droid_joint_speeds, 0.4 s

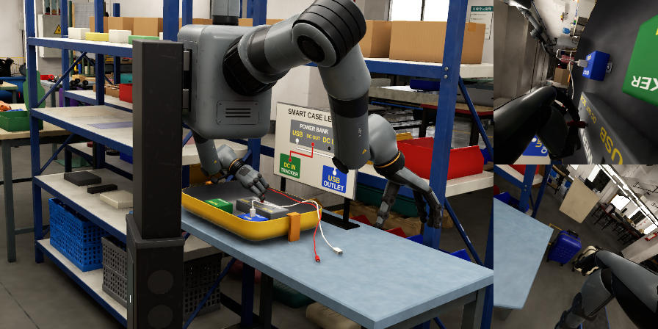R joints -54 108 7 141 7 -38 97, 388 -294 260, 0 0 -100, 100 0 0, 96, tips 17 -13 122, 29 106 123, 6 107 125, -18 107 121. L joints 3 62 -59 34 3 81 -9, 362 542 72, 65 -18 -74, -2 97 -25, 0, tips 13 -34 107, 24 -54 111, 6 -45 63, -14 -43 57. Torso joints 821. Base. Camera -326 -1365 651, 30 93 -22, 95 -30 4

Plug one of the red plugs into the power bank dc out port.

[0.00, 0.00, 0.00, 0.00, 0.00, 0.00, 0.00, 0.00, 0.000, 0.000, 0.000, 0.000, 0.000, 0.000, 0.000, 0.000, 0.000, 0.000, 0.000, 0.000, 0.05, -0.07, -0.05, -0.16, 0.01, 0.08, -0.01, 1.00, 0.000, 0.000, 0.000, 0.000, 0.000, 0.000, 0.000, 0.000, 0.000, 0.000, 0.000, 0.000, 0.000, 0.000, 0.000, 0.000]
